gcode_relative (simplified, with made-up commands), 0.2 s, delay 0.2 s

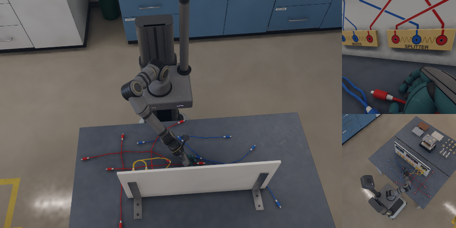R 542 170 1, 3 73 -68, 100 -4 0, 14, tips 14 21 90, 14 58 91, 5 36 63. Base. Camera 1218 40 1574, -54 1 -84, 7 100 -3

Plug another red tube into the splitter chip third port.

G91 G1 X0.0 Y5.7 Z-1.2 A0.0 B0.0 C0.0 S13.4
